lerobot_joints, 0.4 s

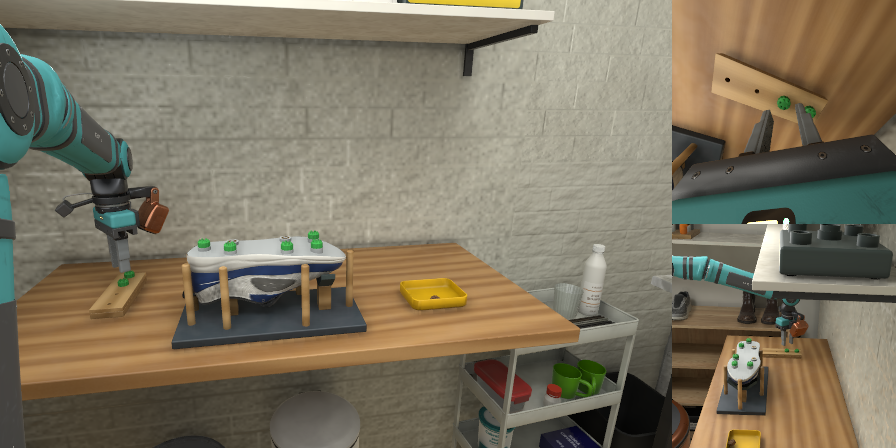R joints -22 12 95 0 73 61, 720 265 69, -1 0 -100, 63 78 0, 32. Camera -71 -269 398, 96 8 -27, 9 -100 1
{"j1.pos": -21.9, "j2.pos": 12.2, "j3.pos": 94.6, "j4.pos": 0.1, "j5.pos": 73.3, "j6.pos": 60.7, "grip.pos": 29}

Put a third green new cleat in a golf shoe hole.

{"j1.pos": -22.0, "j2.pos": 12.7, "j3.pos": 96.4, "j4.pos": 0.1, "j5.pos": 71.0, "j6.pos": 60.7, "grip.pos": 29}
